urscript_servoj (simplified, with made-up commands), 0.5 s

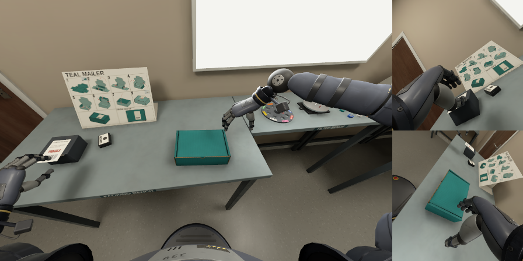R joints 103 51 -107 97 121 -60 -48, 511 -180 1002, -2 -9 -100, 8 99 -9, 88, tips 15 -5 124, 21 99 125, 4 98 125, -13 98 121, -27 96 106. L joints -64 33 50 122 12 13 46, 346 522 986, 80 9 -59, -58 -6 -81, 31, tips 15 -24 124, 21 -70 125, 4 -70 125, -13 -70 121, -27 -72 109. Torso joints 698. Base. Head 0 48. Camera 130 0 1408, 67 0 -74, 0 -100 0
right: servoj([1.7993, 0.8899, -1.8626, 1.6973, 2.1189, -1.0505, -0.8454])
right: rq_move(20)
right: set_thumb([0.015, -0.005, 0.124])
right: set_index([0.021, 0.099, 0.125])
right: set_middle([0.004, 0.098, 0.125])
right: set_ring([-0.013, 0.098, 0.121])
right: set_little([-0.027, 0.096, 0.106])
left: servoj([-1.1098, 0.5759, 0.8741, 2.1273, 0.2056, 0.2189, 0.8002])
left: rq_move(172)
left: set_thumb([0.015, -0.024, 0.124])
left: set_index([0.021, -0.070, 0.125])
left: set_middle([0.004, -0.070, 0.125])
left: set_ring([-0.013, -0.070, 0.121])
left: set_little([-0.027, -0.072, 0.109])
set_torso([0.698])
set_base([0.000, 0.000, 0.0000])
set_head([-0.0017, 0.8361])

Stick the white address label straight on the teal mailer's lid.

right: servoj([1.8274, 0.9363, -1.8775, 1.7538, 2.0846, -1.0707, -0.8283])
right: set_ring([-0.013, 0.099, 0.121])
right: set_little([-0.028, 0.099, 0.105])
left: servoj([-1.0375, 0.6307, 0.9056, 1.8234, 0.1866, 0.4790, 0.8739])
left: rq_move(171)
left: set_thumb([0.015, -0.023, 0.124])
left: set_index([0.021, -0.069, 0.125])
left: set_middle([0.004, -0.069, 0.125])
left: set_ring([-0.013, -0.071, 0.121])
set_torso([0.699])
set_base([0.000, 0.000, 0.0001])
